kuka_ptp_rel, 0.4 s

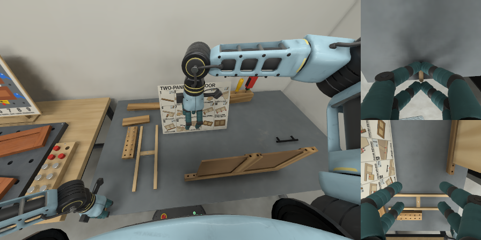R joints 115 32 -104 108 -70 83 71, 417 -77 305, 0 0 -100, -100 -1 0, 56, tips 19 -36 131, 19 36 131, -19 36 131, -19 -36 131. L joints 50 90 -108 136 -131 58 -37, 181 317 18, -13 1 -99, -9 -100 0, 0, tips 18 6 131, 19 -6 131, -19 -6 131, -19 7 131. Torso joints 769. Base. Camera 128 -7 663, 62 -7 -78, -10 -99 0

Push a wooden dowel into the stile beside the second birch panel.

R: GRIP(56.2)
L: PTP_REL {A1 -0.92, A2 0.71, A3 -0.64, A4 0.73, A5 -1.70, A6 -0.64, A7 0.78}
